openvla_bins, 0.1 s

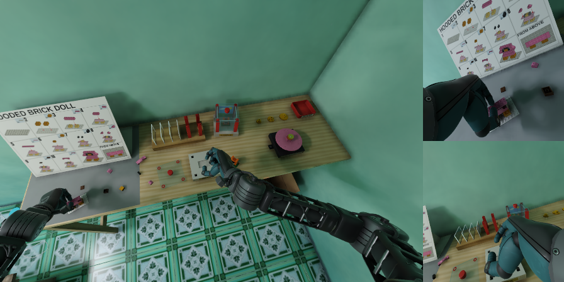R -27 83 637, -73 20 66, 21 -85 49, 13, tips 18 27 106, 18 67 108, 7 43 74, -10 40 66. L -564 248 693, 0 49 87, 56 72 -40, 0, tips 18 -35 106, 19 -55 106, 6 -43 74, -10 -40 66. Base. Head -13 60. Camera 1515, 0 -50 -87

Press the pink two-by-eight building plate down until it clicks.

128 128 128 128 128 128 34 128 128 128 128 128 128 128 128 128 128 128 128 128 131 130 128 128 128 0 128 126 127 128 130 127 128 128 126 128 128 126 128 128 128 128 128
